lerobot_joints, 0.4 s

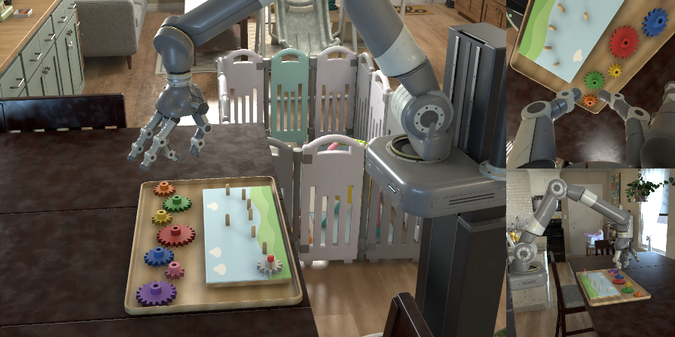R joints 12 25 -7 95 -15 70 -62, 616 -168 169, -1 0 -100, 93 38 0, 30, tips 0 -29 176, 30 124 157, 0 24 178, -30 124 157. Torso joints 810. Base. Camera 815 1259 845, -22 -86 -45, -97 26 -1
{"j1.pos": 12.1, "j2.pos": 24.8, "j3.pos": -7.1, "j4.pos": 95.5, "j5.pos": -15.2, "j6.pos": 69.6, "j7.pos": -61.9, "grip.pos": 19, "thumb_x.pos": 0.0, "thumb_y.pos": -29.1, "thumb_z.pos": 175.7, "index_x.pos": 30.3, "index_y.pos": 124.0, "index_z.pos": 157.3, "middle_x.pos": 0.0, "middle_y.pos": 23.7, "middle_z.pos": 177.6, "ring_x.pos": -30.3, "ring_y.pos": 124.0, "ring_z.pos": 157.3, "t1.pos": 810.3, "forward.pos": 0.0, "left.pos": 0.0, "turn_left.pos": 0.0}

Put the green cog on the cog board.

{"j1.pos": 11.5, "j2.pos": 32.5, "j3.pos": -9.7, "j4.pos": 93.8, "j5.pos": -9.8, "j6.pos": 62.4, "j7.pos": -47.5, "grip.pos": 20, "thumb_x.pos": 0.0, "thumb_y.pos": -27.7, "thumb_z.pos": 176.1, "index_x.pos": 30.3, "index_y.pos": 125.0, "index_z.pos": 157.3, "middle_x.pos": 0.0, "middle_y.pos": 26.2, "middle_z.pos": 178.0, "ring_x.pos": -30.3, "ring_y.pos": 125.0, "ring_z.pos": 157.3, "t1.pos": 810.4, "forward.pos": 0.0, "left.pos": 0.0, "turn_left.pos": 0.0}
